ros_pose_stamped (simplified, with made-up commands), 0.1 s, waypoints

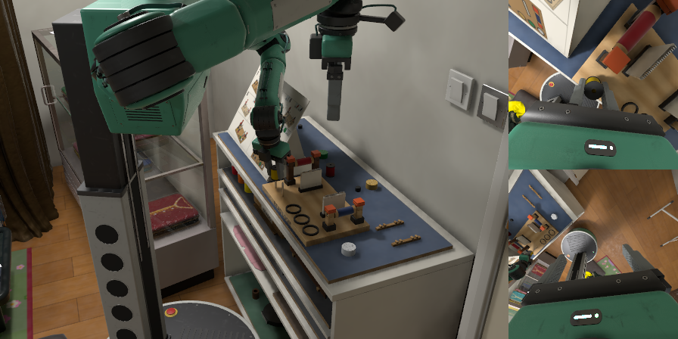R 467 -306 559, 0 0 -100, 0 -100 0, 110. L 302 248 88, 11 19 -98, 86 -51 0, 30. Base. Camera 460 -1191 911, -13 86 -49, 99 14 -2
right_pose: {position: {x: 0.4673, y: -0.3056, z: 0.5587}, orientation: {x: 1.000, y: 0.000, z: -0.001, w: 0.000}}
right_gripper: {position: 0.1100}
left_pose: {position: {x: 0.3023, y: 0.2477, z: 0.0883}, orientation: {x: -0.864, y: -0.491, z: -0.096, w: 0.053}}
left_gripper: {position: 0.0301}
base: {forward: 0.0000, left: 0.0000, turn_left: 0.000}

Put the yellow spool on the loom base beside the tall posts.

right_pose: {position: {x: 0.4669, y: -0.3053, z: 0.5589}, orientation: {x: 1.000, y: 0.000, z: 0.000, w: 0.000}}
left_pose: {position: {x: 0.3020, y: 0.2475, z: 0.0786}, orientation: {x: -0.864, y: -0.491, z: -0.096, w: 0.052}}
left_gripper: {position: 0.0195}
